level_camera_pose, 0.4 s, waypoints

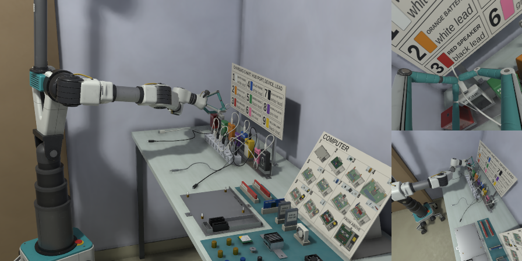R 182 653 2378, 90 33 30, -19 89 -41, 3, tips 0 -3 166, 11 4 167, -8 2 167. Base. Camera 796, 0 31 95, 100 -1 0
R545663844590533530481589459003t500500500i500500500m500500500 B500500500

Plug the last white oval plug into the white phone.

R542664845588543523474581447000t500502499i493499497m506499497
